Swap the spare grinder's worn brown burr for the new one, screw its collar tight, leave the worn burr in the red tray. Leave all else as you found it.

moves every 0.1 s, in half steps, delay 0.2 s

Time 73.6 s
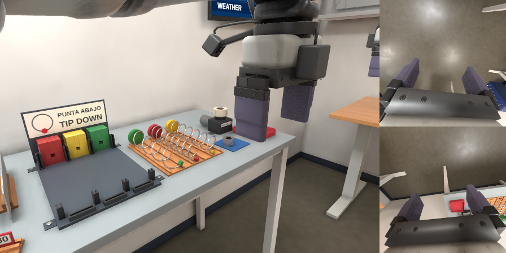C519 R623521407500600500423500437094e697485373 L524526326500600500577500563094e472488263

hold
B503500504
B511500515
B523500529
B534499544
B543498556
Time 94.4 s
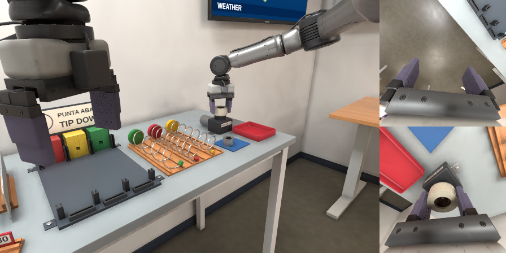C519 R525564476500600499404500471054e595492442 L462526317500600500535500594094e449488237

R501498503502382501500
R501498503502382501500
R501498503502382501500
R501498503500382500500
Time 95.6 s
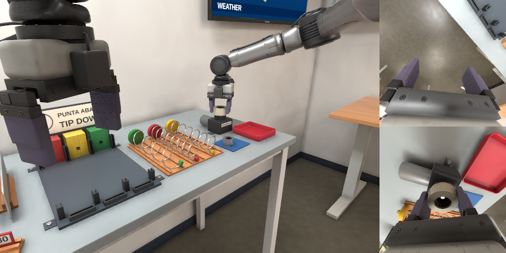C519 R525564476500600500597500474054e595490442 L462526317500600500535500594094e449488237

R501494503500384500500
R501494503500398500500
R499494502500420500500
R499494502500454500500
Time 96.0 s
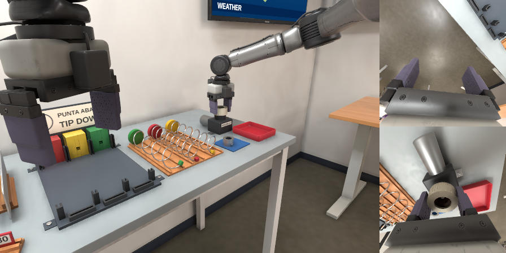C519 R526564476500600500582500557054e595490442 L462526317500600500535500594094e449488237

R499494502500482500500
hold
hold
R499498502
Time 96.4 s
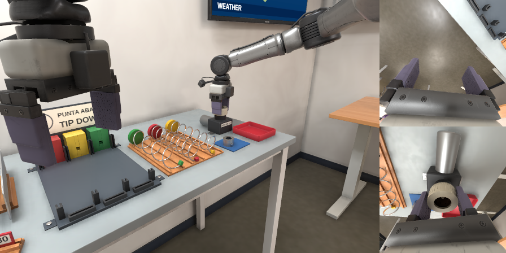C519 R526564476500600500555500584054e595490442 L462526317500600500535500594094e449488237

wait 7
R499500502500500500510
hold
hold
hold
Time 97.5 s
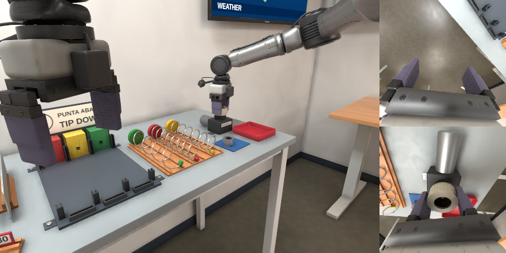C519 R526564476500600500554500584055e595490442 L462526317500600500535500594094e449488237

hold
R501500498500526500500
R501498498500564500500
R502498501500594500500
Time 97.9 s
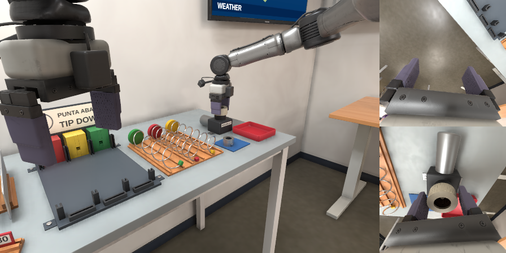C519 R526564476500600500556500583064e595490442 L462526317500600500535500594094e449488237

R500500500500608500500
R500500500500616500500
R500502500500618500500
R500502500500618500500
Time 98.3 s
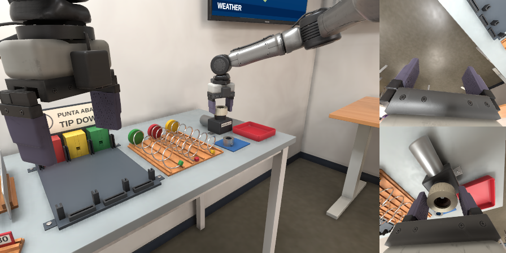C519 R526564476500600500596500527064e595491442 L462526317500600500535500594094e449488237

R500502500500618500500
R500500500500618500500
R500500500500620500500
R500500500500620500500e497494501
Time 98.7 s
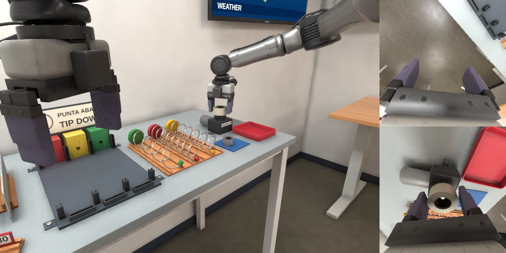C519 R526564476500600500583500444064e595491442 L462526317500600500535500594094e449488237

R500500500499618502500
R501498503499618502500
R502500501500618500500
R500500500500620500500
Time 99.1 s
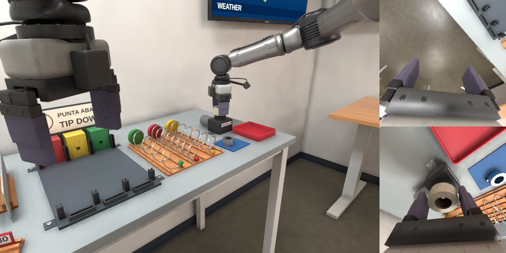C519 R526564476500600500510500400064e595491442 L462526317500600500535500594094e449488237

R498500499500618500500
R500500500499618502500
R500500500499620502500
R502500501500620500500
